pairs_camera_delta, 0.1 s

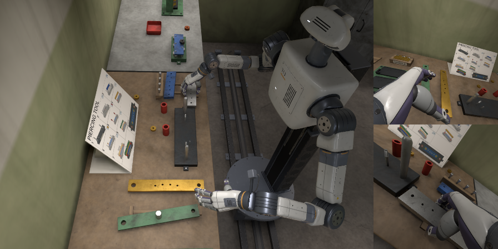R 27 -177 1663, -2 72 70, -99 8 -10, 50, tips 15 16 124, 21 82 126, 4 80 125, -12 78 122, -27 76 109. L 93 230 1083, -31 -18 93, 93 -26 26, 96, tips 15 12 123, 21 -106 124, 4 -106 125, -13 -107 122, -28 -104 102. Base. Camera 1219, 4 -61 -79

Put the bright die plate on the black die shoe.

R: position x=+2 y=-9 z=-12 rotation rx=+0.0 ry=+0.4 rz=-0.1 grip=-15 thumb thumb_x=+2 thumb_y=+28 thumb_z=-7 index index_x=+0 index_y=-18 index_z=-2 middle middle_x=+0 middle_y=-11 middle_z=-2 ring ring_x=+0 ring_y=-5 ring_z=-1 little little_x=+0 little_y=-1 little_z=+0 | L: position x=+1 y=+0 z=+0 rotation rx=+0.0 ry=+0.0 rz=+0.1 | base forward=+0 left=+0 turn_left=+0.0
